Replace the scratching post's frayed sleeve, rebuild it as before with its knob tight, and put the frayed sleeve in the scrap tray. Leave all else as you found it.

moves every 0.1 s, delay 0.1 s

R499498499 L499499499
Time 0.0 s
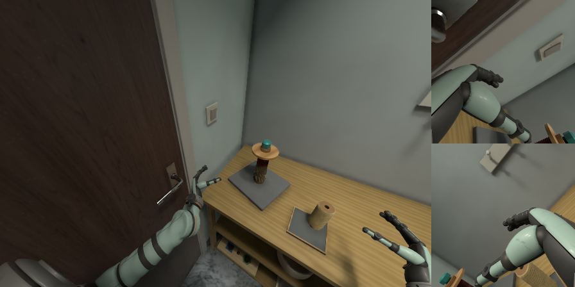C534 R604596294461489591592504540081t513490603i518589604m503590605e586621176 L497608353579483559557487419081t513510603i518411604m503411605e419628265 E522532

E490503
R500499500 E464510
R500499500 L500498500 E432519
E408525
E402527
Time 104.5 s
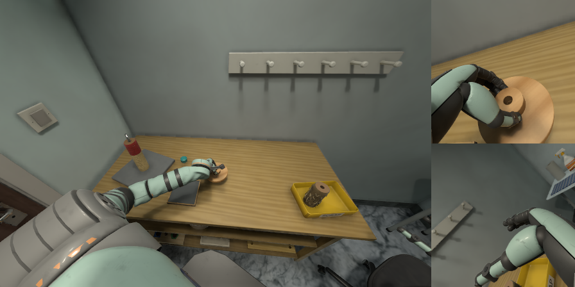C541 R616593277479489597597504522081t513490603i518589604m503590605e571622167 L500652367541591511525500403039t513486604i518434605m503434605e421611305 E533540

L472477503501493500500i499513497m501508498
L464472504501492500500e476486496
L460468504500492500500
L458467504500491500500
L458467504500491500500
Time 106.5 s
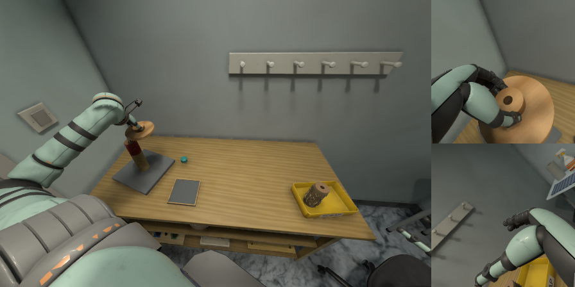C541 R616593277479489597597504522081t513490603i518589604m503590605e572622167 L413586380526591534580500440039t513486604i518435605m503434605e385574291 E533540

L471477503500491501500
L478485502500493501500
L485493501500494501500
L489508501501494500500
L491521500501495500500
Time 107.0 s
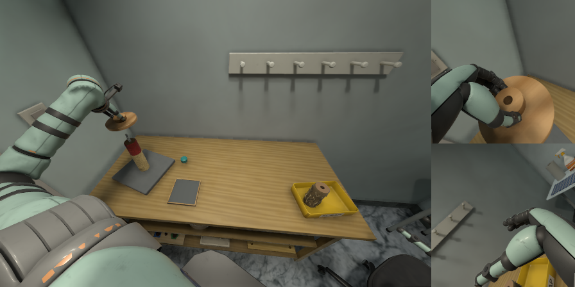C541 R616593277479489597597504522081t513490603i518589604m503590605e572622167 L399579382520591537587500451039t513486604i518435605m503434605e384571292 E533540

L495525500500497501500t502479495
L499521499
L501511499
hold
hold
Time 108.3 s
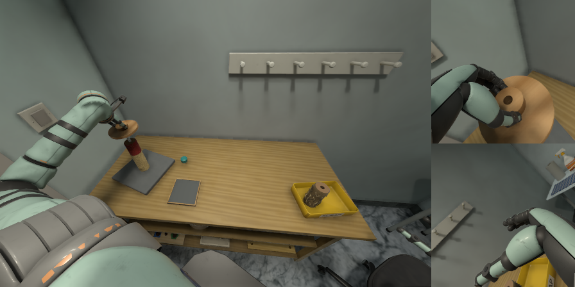C541 R616593277479489597597504522081t513490603i518589604m503590605e572622167 L398590382518591537589501455039t513486604i518435605m503434605e385576290 E533540

L501505499495500502500
L501507499496500502500
L501508499497500502500
L501509499
L501509499
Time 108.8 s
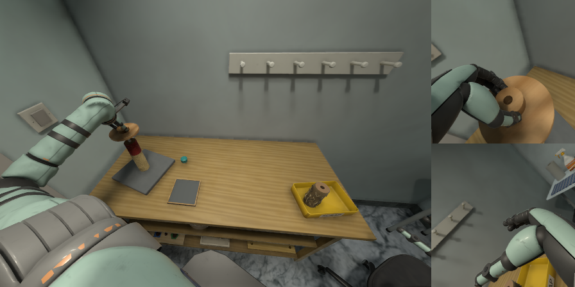C541 R616593277479489597597504522081t513490603i518589604m503590605e572622167 L398594382515594531589501455039t513486604i518435605m503434605e385575291 E533540

L501508499
L501508499
L500508499
L501508499
L501509499
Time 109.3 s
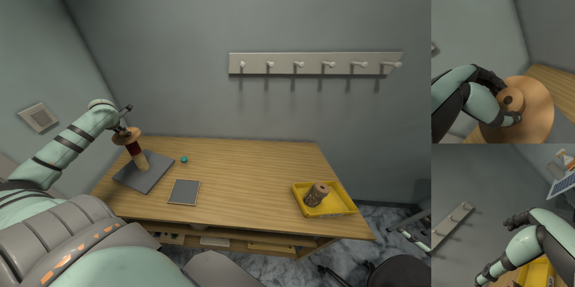C541 R616593277479489597597504522081t513490603i518589604m503590605e572622167 L398599382515594531589501454039t513486604i518435605m503434605e385577290 E533540

L501508499
L501508498
L501507499
L501503499
hold
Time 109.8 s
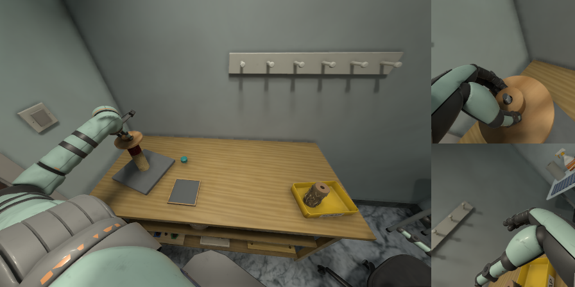C541 R616593277479489597597504522081t513490603i518589604m503590605e572622167 L398605382515594531589501454039t513486604i518435605m503434605e386580289 E533540

hold
L500498499t501485497i499510499m501506499
L500499499t500495500i500503500m500502500
L501499499t500501500i500499500m500499500
Lt500501500i500499500m500499500
Lt500501500i500498500m500498500
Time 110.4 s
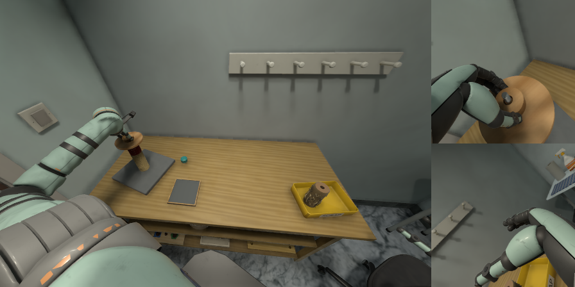C541 R616593277479489597597504522081t513490603i518589604m503590605e572622167 L398606382515594532589501455042t513488605i518433605m503433605e386580289 E533540

Lt500502500i500498500m500498500
Lt500506500i500494500m500494500
L501497500t500511500i500490500m500488500
L501488499t500513500i500487500m500483500
L501478499i500492500m500490500
L504468501499504501500m500497500
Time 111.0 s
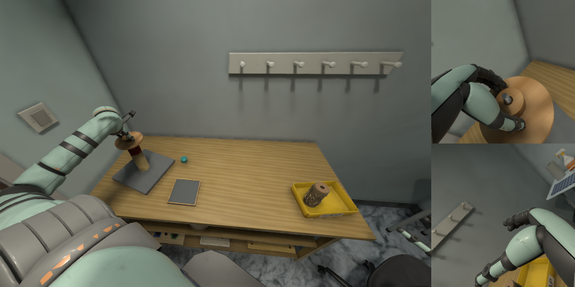C541 R616593277479489597597504522081t513490603i518589604m503590605e572622167 L398603382515594532589501455068t513500605i518420606m503418606e386578290 E533540

L509462502498508503500m500502500
L515470503498509503500
L519483505498508502500
L522494507498509503500
L526502508497511504500
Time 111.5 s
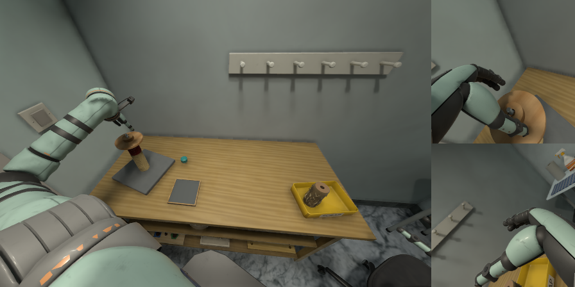C541 R616593277479489597597504522081t513490603i518589604m503590605e572622167 L404590384515595526582503443072t513503605i518419605m503418605e386571296 E533540

L534510510497512504500
L542516512497512503500
L546520513497512503500
L546523513497513504500
L544527513497515504500
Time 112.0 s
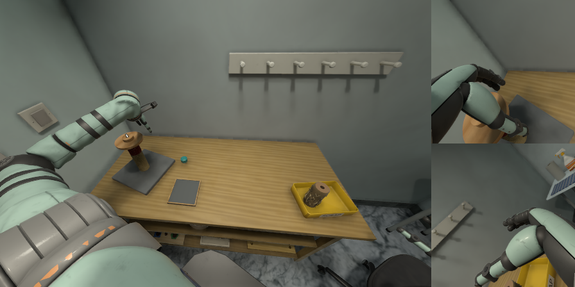C541 R616593277479489597597504522081t513490603i518589604m503590605e572622167 L425599390512598517567505426072t513503605i518419605m503418605e392567307 E533540

L542531512497516503500
L538535510496516503500
L533538509496515504500
L528542508497514504500
L524546506498513503500
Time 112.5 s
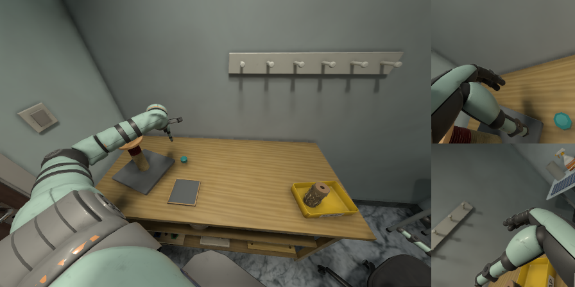C541 R616593277479489597597504522081t513490603i518589604m503590605e572622167 L444616395508599508545503411072t513503605i518419605m503418605e401576315 E533540

L519549504498512503500
L514551502497512504500
L509551501497512503500
L504549500498511503500
L502539499499507502500
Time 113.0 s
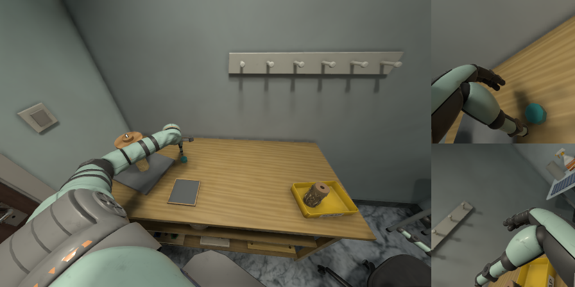C541 R616593277479489597597504522081t513490603i518589604m503590605e572622167 L453646398501600500521500402072t513503605i518419605m503418605e412592316 E533540

L501526499
L500512499
L500503498
L500499498
hold
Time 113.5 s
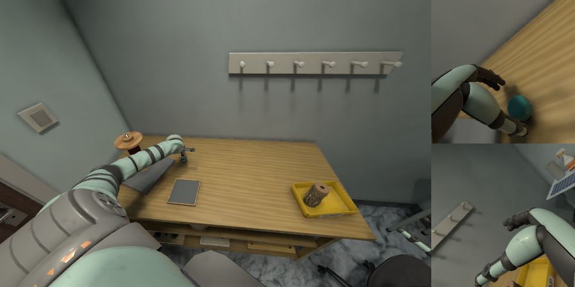C541 R616593277479489597597504522081t513490603i518589604m503590605e572622167 L453656398500600500517500402072t513503605i518419605m503418605e414595316 E533540

hold
hold
hold
L499498499
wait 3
L500506499t500495500i500505500m500505500
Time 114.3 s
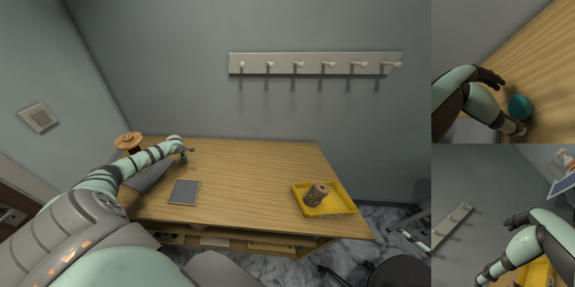C541 R616593277479489597597504522081t513490603i518589604m503590605e572622167 L453656398500600500517500402072t513503605i518419605m503418605e414595316 E533540

L500514499t500489500i500511500m500511500
L499516499t500489500i500511500m500512500
L499514499501501500500t500490500i500511500m500512500
L499508499t500490500i500511500m500512500
Lt500490500i500511500m500511500
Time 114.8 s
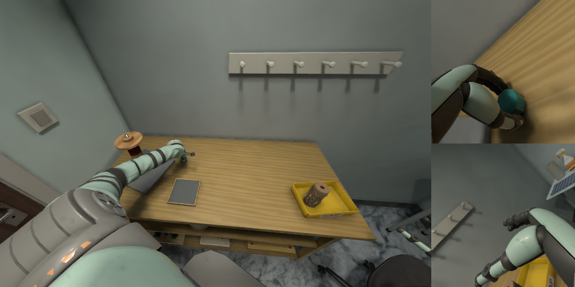C541 R616593277479489597597504522081t513490603i518589604m503590605e572622167 L452664398500600500517500401042t513489605i518434606m503435606e416598315 E533540

Lt500490500i500506500m500506500
Lt500498499i500503499m500501499
Lt500490498i499507498m500503498
Lt501482496i499512497m501506498
Lt501480496i499512497
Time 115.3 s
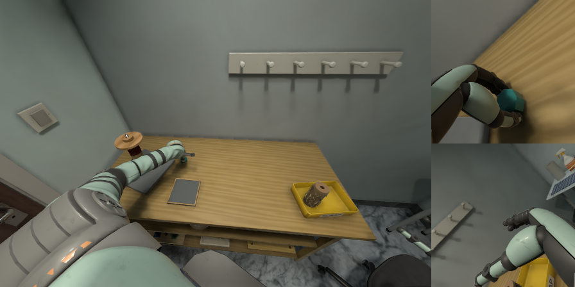C541 R616593277479489597597504522081t513490603i518589604m503590605e572622167 L452664398500600500517500401035t513487604i518439605m503438605e417598315 E533540

Lt502479495i500514497m500508498
L500497499i500515497m500509498
L500492499
L500484499t501480496
L500473499500498500500
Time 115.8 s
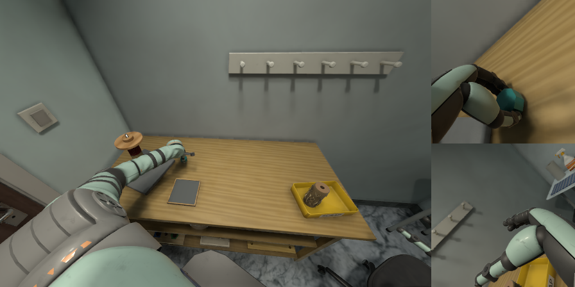C541 R616593277479489597597504522081t513490603i518589604m503590605e572622167 L452661398500600500517500401034t513486604i519439605m503439605e415597315 E533540

L500463499500497500500
L499454499500497500500
L496448498500496500500
L492447497500495500500e484474504
L488448495500495500500
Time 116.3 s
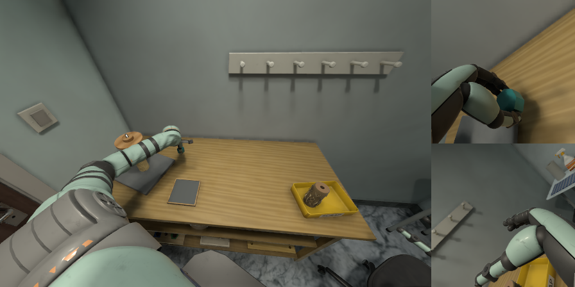C541 R616593277479489597597504522081t513490603i518589604m503590605e572622167 L451640397500600501523501403034t513486604i519440605m503440605e410590316 E533540

L483449494499496500500
L479450493499496500500
L474453491500495500500
L470456490500494500500
L466459489500494500500
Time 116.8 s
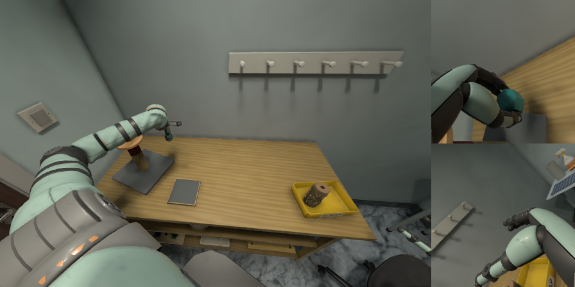C541 R616593276479489597597504522081t513490603i518589604m503590605e572622167 L438612394500600501532501405034t513486604i519440605m503440605e397569313 E533540

L462462488500494500500
L460466487500495500500e483478480
L458469487499495500500e484490477
L456472487499495501500e486500477
L456473486500495501500e488505478
